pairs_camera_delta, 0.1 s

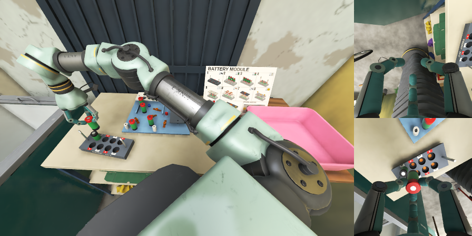R -383 4 512, 0 68 73, 38 68 -63, 25, tips 0 -21 145, 18 10 146, -17 10 145. L -479 212 248, -1 68 73, -22 -72 66, 40, tips 0 28 146, 24 -15 146, -24 -14 146. Base. Head -37 47. Camera 1391, 0 -68 -73

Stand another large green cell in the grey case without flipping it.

R: position x=+1 y=+17 z=+19 grip=-15 thumb thumb_x=+0 thumb_y=+23 thumb_z=-13 index index_x=-29 index_y=-17 index_z=-20 middle middle_x=+28 middle_y=-16 middle_z=-19 | L: position x=+0 y=+0 z=+0 grip=+1 thumb thumb_x=+0 thumb_y=+0 thumb_z=+0 index index_x=+0 index_y=+0 index_z=+0 middle middle_x=+0 middle_y=+0 middle_z=+0 | base forward=+0 left=+0 turn_left=+0.0 | head pan=+0.1 tilt=-0.1
